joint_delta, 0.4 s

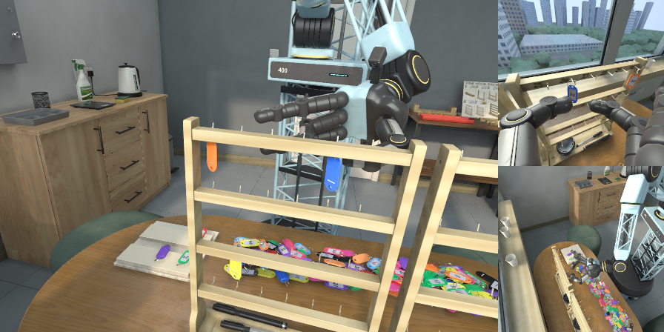R joints -15 53 28 109 46 -71 57, 813 342 1087, 94 -12 -31, -12 -99 0, 26, tips 0 -26 158, 30 125 157, 0 24 160, -30 125 157. Torso joints 647. Camera 1211 454 1227, -79 -49 -37, -54 84 4

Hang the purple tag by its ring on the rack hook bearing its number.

R510486505520494518500499t500501500i500500500m500500500r500500500
